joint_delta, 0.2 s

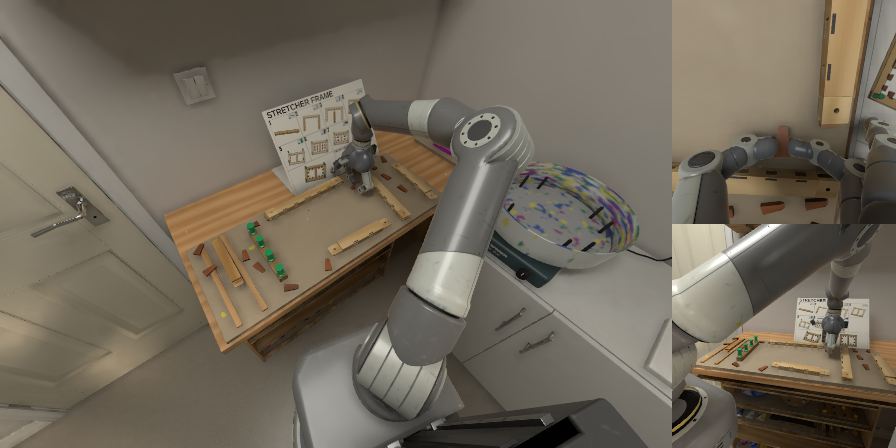R joints 55 53 59 87 -68 77 -22, 657 -187 35, 5 2 -100, 98 21 5, 11, tips 0 -19 158, 30 109 169, 0 15 160, -30 109 169. Torso joints 709. Camera 12 129 693, 59 -22 -78, -35 -94 0

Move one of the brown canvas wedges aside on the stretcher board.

R492509493486492500470489t500503499i500500500m500496498r500500500
